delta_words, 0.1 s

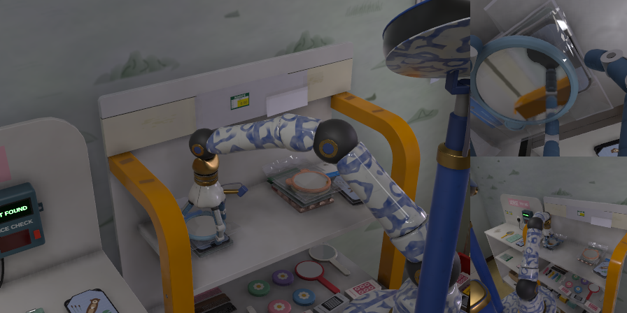R -85 903 1305, 0 100 1, -48 1 -88, 111, tips 0 -75 147, 41 23 148, -56 38 147. Base. Camera 950, -1 47 88, 100 2 0

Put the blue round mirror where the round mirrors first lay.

R up 15 close 5t501506501i509505500m503488501 B500500500
